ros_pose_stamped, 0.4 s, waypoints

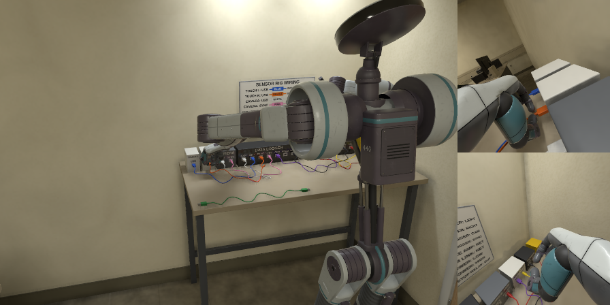R 725 -270 325, 56 8 -83, 27 -96 9, 4, tips 24 41 133, 26 76 135, 9 54 93. L 838 375 44, 15 19 -97, 1 -98 -19, 0, tips 24 -43 134, 27 -71 136, 9 -56 80. Base. Camera -958 671 817, 91 -21 -36, -23 -97 -2
right_pose: {position: {x: 0.7253, y: -0.2704, z: 0.3250}, orientation: {x: 0.944, y: 0.145, z: 0.296, w: 0.003}}
right_gripper: {position: 0.0037}
right_thumb: {thumb_x: 0.0239, thumb_y: 0.0411, thumb_z: 0.1329}
right_index: {index_x: 0.0264, index_y: 0.0760, index_z: 0.1355}
right_middle: {middle_x: 0.0089, middle_y: 0.0544, middle_z: 0.0929}
left_pose: {position: {x: 0.8377, y: 0.3746, z: 0.0438}, orientation: {x: -0.993, y: 0.004, z: -0.075, w: 0.096}}
left_gripper: {position: 0.0000}
left_thumb: {thumb_x: 0.0237, thumb_y: -0.0431, thumb_z: 0.1336}
left_index: {index_x: 0.0270, index_y: -0.0707, index_z: 0.1361}
left_middle: {middle_x: 0.0089, middle_y: -0.0555, middle_z: 0.0797}
base: {forward: 0.0000, left: 0.0000, turn_left: 0.000}

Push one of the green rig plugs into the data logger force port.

right_pose: {position: {x: 0.7253, y: -0.2704, z: 0.3249}, orientation: {x: 0.944, y: 0.145, z: 0.296, w: 0.003}}
right_gripper: {position: 0.0038}
right_thumb: {thumb_x: 0.0240, thumb_y: 0.0411, thumb_z: 0.1329}
right_index: {index_x: 0.0264, index_y: 0.0764, index_z: 0.1354}
right_middle: {middle_x: 0.0089, middle_y: 0.0540, middle_z: 0.0923}
left_pose: {position: {x: 0.8344, y: 0.3720, z: 0.0625}, orientation: {x: -0.993, y: 0.004, z: -0.075, w: 0.096}}
left_gripper: {position: 0.0053}
left_thumb: {thumb_x: 0.0237, thumb_y: -0.0401, thumb_z: 0.1336}
left_index: {index_x: 0.0265, index_y: -0.0760, index_z: 0.1353}
left_middle: {middle_x: 0.0089, middle_y: -0.0545, middle_z: 0.0915}
base: {forward: -0.0001, left: 0.0001, turn_left: 0.000}
